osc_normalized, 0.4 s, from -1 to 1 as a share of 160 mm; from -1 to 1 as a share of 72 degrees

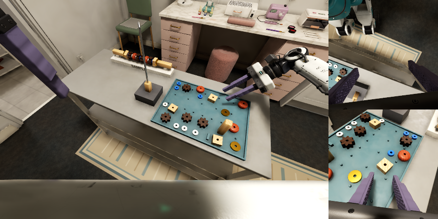R 552 -312 802, 0 67 -74, 100 0 0, 48. L 300 270 1084, 0 0 -100, -11 99 0, 128. Camera 142 0 1258, 57 0 -82, 0 -100 0

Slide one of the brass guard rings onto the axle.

[-0.299, 0.050, -0.003, 0.000, 0.000, 0.000, 0.25, 0.000, 0.000, 0.000, 0.000, 0.000, 0.000, -1.00]
